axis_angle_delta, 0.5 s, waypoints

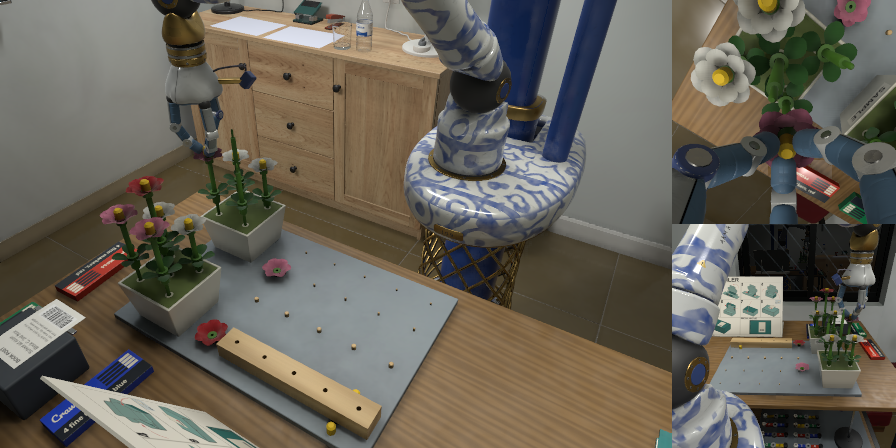R 441 -358 1021, -1 0 -100, 99 13 -1, 10, tips 0 -12 147, 14 8 146, -9 5 147. Base. Camera 968 263 1426, -67 -44 -60, -54 84 -1

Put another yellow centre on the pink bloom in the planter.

position: 0.0 0.1 -0.2; rotation: -0.09 -0.23 0.97 0.2; gripper: 0.0; thumb: 0.0 0.2 -0.1; index: -0.3 -0.2 -0.1; middle: 0.3 -0.1 -0.1
